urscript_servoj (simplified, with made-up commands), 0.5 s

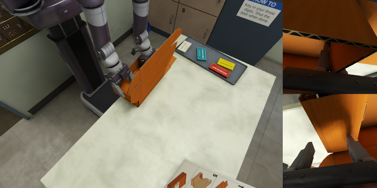R joints -14 54 37 92 13 -28 2, 460 -112 901, 44 0 -90, 1 100 0, 78. L joints -14 69 38 76 15 -27 1, 459 117 819, 42 2 -91, -3 100 0, 8. Torso joints 891. Base. Camera 758 -379 1519, -32 40 -86, 79 61 -1
right: servoj([-0.2485, 0.9370, 0.6379, 1.6031, 0.2319, -0.4905, 0.0291])
right: rq_move(43)
left: servoj([-0.2416, 1.2009, 0.6579, 1.3237, 0.2609, -0.4755, 0.0149])
left: rq_move(232)
set_torso([0.891])
set_base([0.000, 0.000, 0.0000])

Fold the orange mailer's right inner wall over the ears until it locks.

right: servoj([-0.2594, 1.0131, 0.6214, 1.5287, 0.2213, -0.4708, 0.0189])
right: rq_move(56)
left: servoj([-0.2423, 1.2299, 0.6554, 1.3016, 0.2584, -0.4766, 0.0136])
left: rq_move(236)
set_torso([0.890])
set_base([0.000, 0.000, -0.0002])
